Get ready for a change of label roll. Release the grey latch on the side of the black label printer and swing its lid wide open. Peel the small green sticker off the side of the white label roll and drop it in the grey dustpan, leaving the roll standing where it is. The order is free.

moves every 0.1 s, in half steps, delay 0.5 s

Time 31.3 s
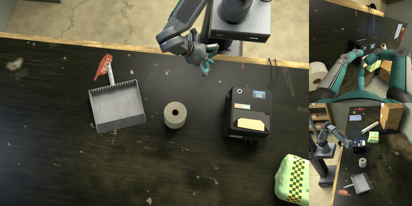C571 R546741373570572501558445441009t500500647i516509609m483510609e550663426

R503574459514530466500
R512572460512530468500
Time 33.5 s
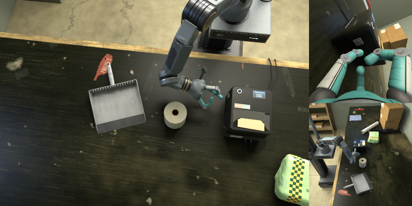C571 R560780350592526471487449415009t500500647i516509609m483510609e532699403

R511502495
R511502495
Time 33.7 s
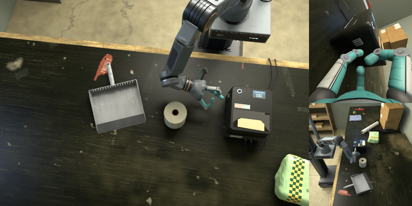C571 R561780350592526471487449415009t500500647i516509609m483510609e533699402

R509502495
R509502495
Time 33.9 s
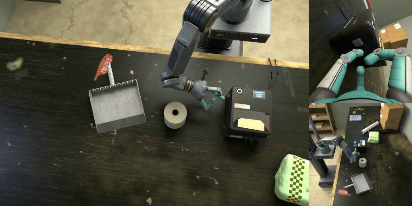C571 R562780349592526471487449415009t500500647i516509609m483510609e533699402

R507502495
R508502497
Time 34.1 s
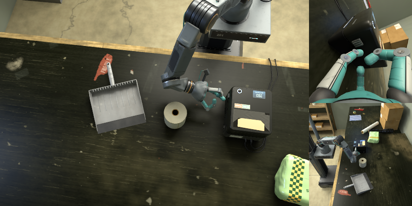C571 R563781348592526471488449415009t500500647i516509609m483510609e534700401

R507504495
R509504495
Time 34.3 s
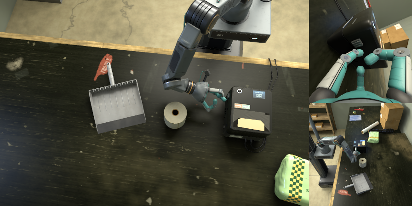C571 R564781348592526471488449415009t500500647i516509609m483510609e534700400

R509504495
R507504495
